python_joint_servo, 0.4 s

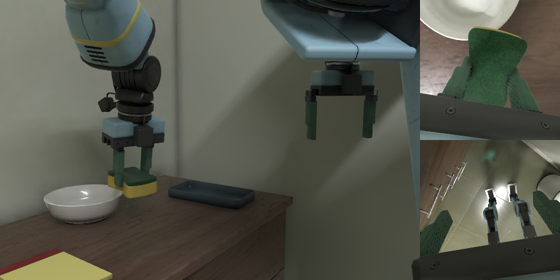R joints 107 8 -94 91 -88 87 -97, 430 31 186, -1 0 -100, 0 -100 0, 110. L joints -47 127 31 93 98 -48 60, 504 437 98, 14 7 -99, 47 -88 1, 46. Torso joints 483. Camera -284 439 290, 97 -20 -15, -20 -98 0
right.servo_j([1.872, 0.144, -1.635, 1.594, -1.531, 1.510, -1.695])
right.gripper.move(0.110)
left.servo_j([-0.825, 2.224, 0.534, 1.623, 1.712, -0.841, 1.053])
left.gripper.move(0.046)
torso.move(0.483)

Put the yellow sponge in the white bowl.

left.servo_j([-0.962, 2.213, 0.630, 1.300, 1.851, -0.822, 0.628])
left.gripper.move(0.044)
